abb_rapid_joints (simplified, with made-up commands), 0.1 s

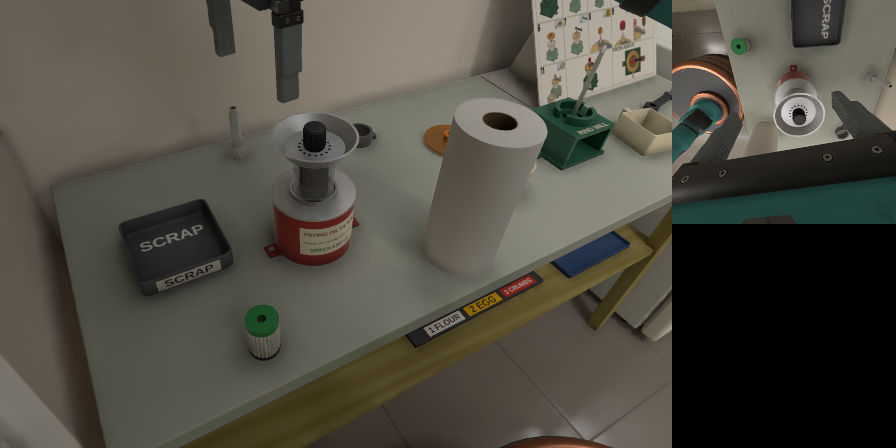R joints -56 6 73 0 101 112, 424 533 322, 0 0 -100, 83 56 0, 110. Camera -35 499 541, 71 -9 -70, -9 -100 5
MoveAbsJ [-55.8,6.5,72.6,0.0,100.9,111.8], v10, fine, tool0;
g_MoveTo 110.0;

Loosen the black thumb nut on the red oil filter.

MoveAbsJ [-54.1,7.4,72.1,-0.4,100.4,115.6], v150, fine, tool0;
